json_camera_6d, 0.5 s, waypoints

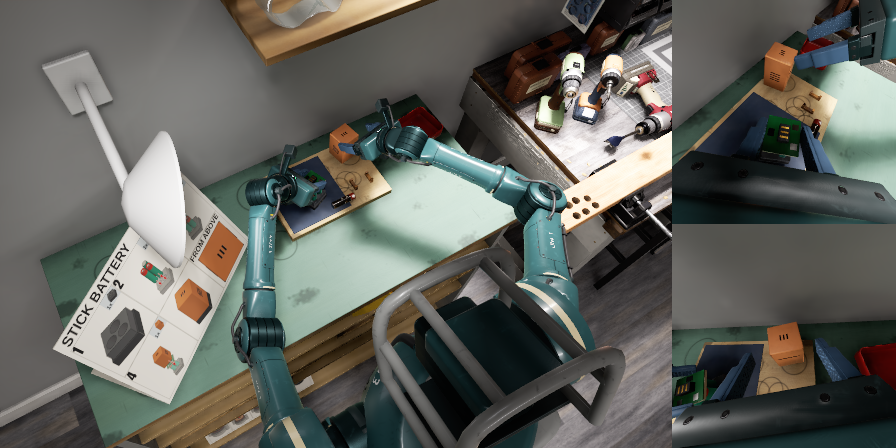R 53 -220 1280, -54 -21 82, 74 -58 34, 84. L -58 -110 1243, 45 -21 87, 79 54 -28, 46. Base. Camera 2014, 4 -47 -88
{"right": {"position": [0.053, -0.220, 1.280], "rotation": [-0.407, -0.786, -0.465, 0.739, -0.583, 0.338], "gripper": 0.084}, "left": {"position": [-0.058, -0.110, 1.243], "rotation": [0.409, -0.813, -0.414, 0.794, 0.541, -0.278], "gripper": 0.046}, "base": [0.000, 0.000, 0.000]}

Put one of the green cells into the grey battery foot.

{"right": {"position": [0.034, -0.218, 1.325], "rotation": [-0.403, -0.786, -0.469, 0.738, -0.582, 0.341], "gripper": 0.074}, "left": {"position": [-0.065, -0.105, 1.230], "rotation": [0.409, -0.814, -0.413, 0.793, 0.541, -0.279], "gripper": 0.066}, "base": [0.000, 0.000, 0.000]}
